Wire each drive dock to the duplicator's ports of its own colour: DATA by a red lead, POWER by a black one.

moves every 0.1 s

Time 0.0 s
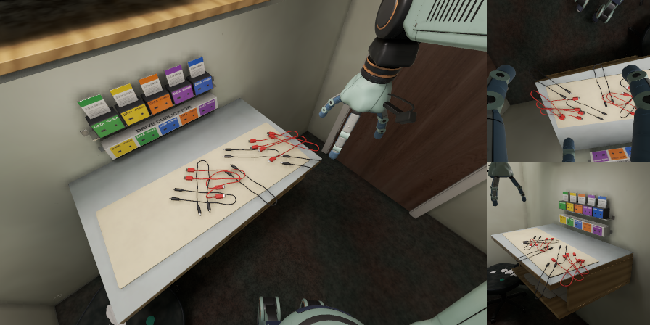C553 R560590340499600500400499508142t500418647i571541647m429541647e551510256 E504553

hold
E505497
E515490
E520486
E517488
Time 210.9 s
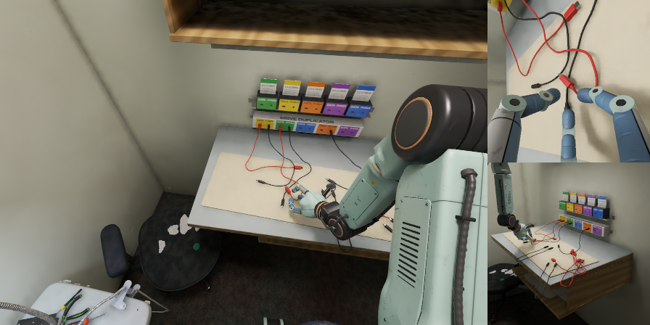C550 R548671351471564571524577440027t500479646i518511646m481510646e565544301 E508550

R493499518500501500500
R492502521500502500500
R493506518
R495509513
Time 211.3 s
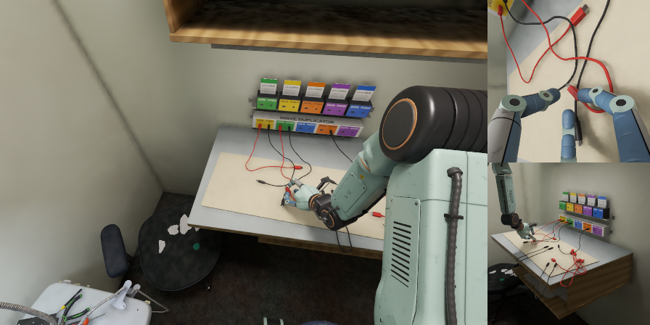C550 R545672358472564571523577440027t500479646i518511646m481510646e561545302 E508550

R497510508
R498509504
R500508502
R500506500
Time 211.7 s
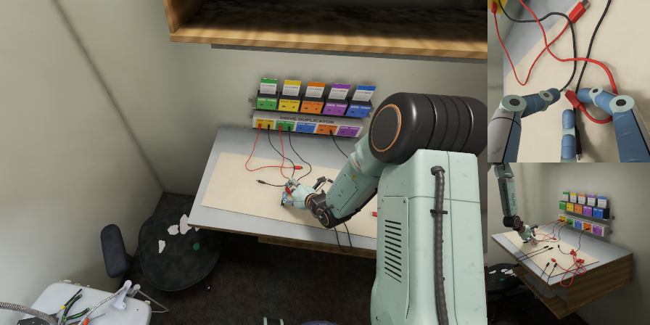C550 R544676361472564571523577440027t500479646i518511646m481510646e560549305 E508550

R500504500
R500503499
Rm499503501
hold
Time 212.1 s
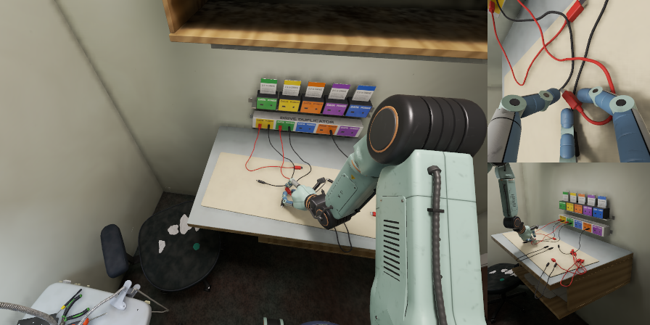C550 R544677361472564571523577440025t500479646i518511646m483507646e560550306 E508550

Rm498505501
Ri491495501m501502501
Ri482489491m502501501
Ri480488489m518492492
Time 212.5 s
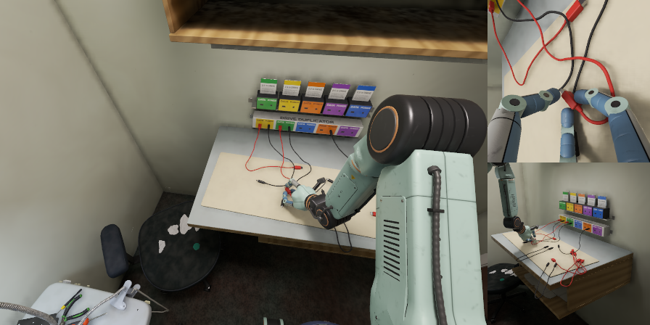C550 R544677361472564571523577440018t500479646i511506645m484507646e560550306 E508550

Ri482489487m521491487
Ri480491484
Ri479495485
Ri479499486m517496490
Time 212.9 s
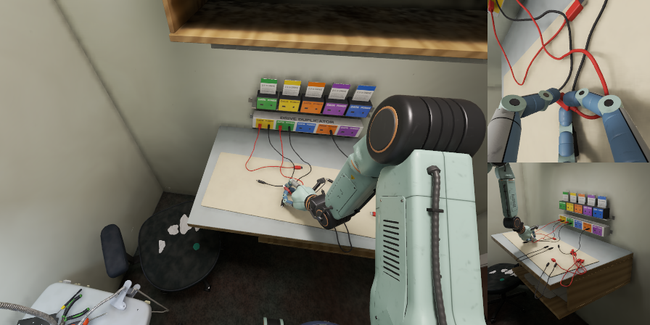C550 R544677361472564571523577440013t500479647i508496640m487502644e560550306 E508550

Rt500501500i480501487
Rt500502500i480501488
Rt500501500i481501489
hold
hold
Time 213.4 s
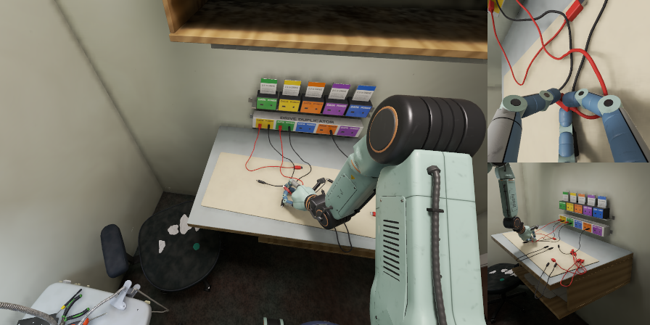C550 R544677361472564571523577440013t500479647i507496640m486503644e560550306 E508550

R500498500
R500496500
R500492500
R500489500
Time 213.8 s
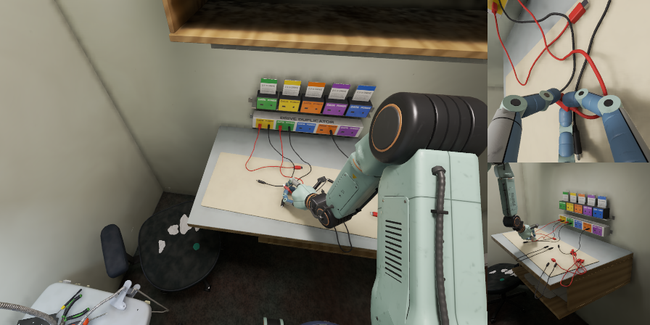C550 R544674361472564571523577440013t500479647i507496640m486503644e560549305 E508550

R500485500
R500483500
R500482501
R500484500
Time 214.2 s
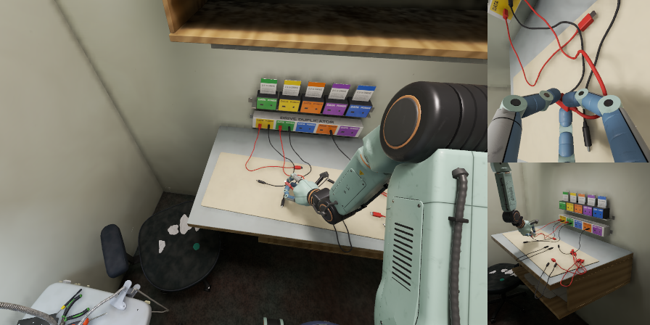C550 R544667361472564571523577440013t500479647i507496640m486503644e560542301 E508550

R500490500
hold
hold
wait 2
Ri481501490m520494490
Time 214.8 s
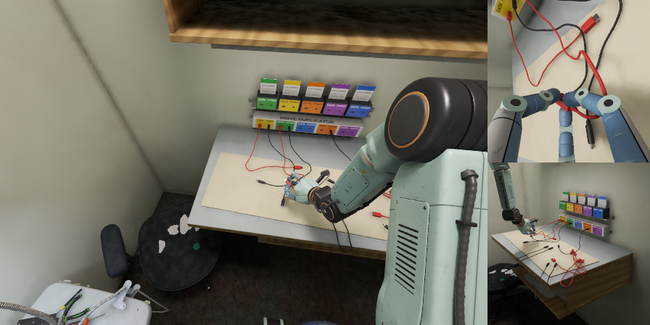C550 R544665361472564571523577440013t500479647i507496640m486503644e559540299 E508550

Rt500500499i480501489m521494489
hold
hold
hold
Rt500500501
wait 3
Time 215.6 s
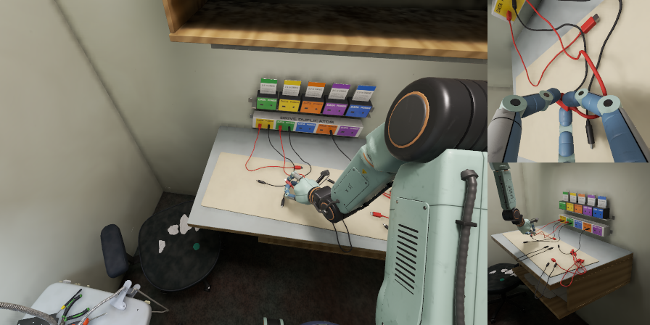C550 R544666361472564571523577440013t500479647i507496640m487503644e559540299 E508550

R504501495499494499500
R509502490499488498500
R511503489499484498500
R509503491498483498500
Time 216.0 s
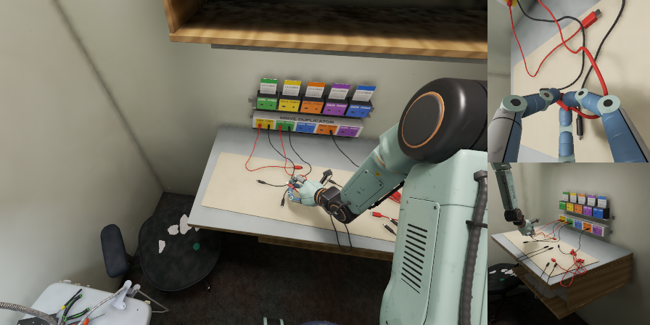C550 R546666358464566566533575443013t500479647i507496640m487503644e565540298 E508550

R509503491497482498500
R509503491497482498500
R509504491498482498500
R508504492498482498500
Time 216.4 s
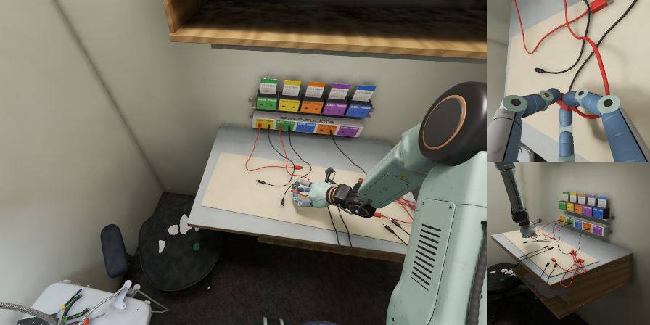C550 R550668353450569552550572452013t500479647i507496640m487503644e572542297 E508550

R508504492498482498500
R508505492498482498500
R507507493498482498500
R506509494497483498500
